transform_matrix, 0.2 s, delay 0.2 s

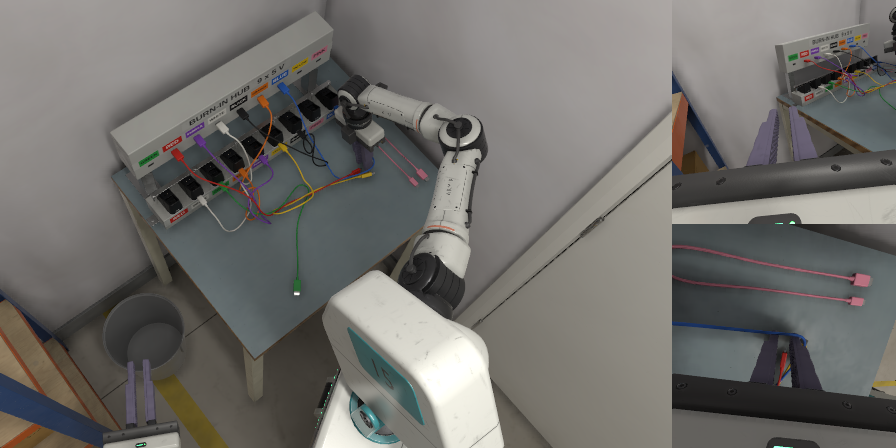R 256 -650 800, -25 4 -97, -84 49 24, 17. L 496 43 966, 51 -84 -17, -86 -51 -3, 16. Base. Camera 185 185 2254, 5 -40 -91, -93 -35 10
right matrix: -0.480 -0.841 -0.250 0.256 -0.873 0.486 0.044 -0.650 0.084 0.240 -0.967 0.800; gripper: 0.017
left matrix: 0.057 -0.857 0.512 0.496 -0.161 -0.514 -0.843 0.043 0.985 -0.034 -0.167 0.966; gripper: 0.016
base: 0.000 0.000 0.000

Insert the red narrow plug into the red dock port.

right matrix: -0.494 -0.833 -0.250 0.254 -0.865 0.499 0.049 -0.648 0.084 0.241 -0.967 0.800; gripper: 0.018
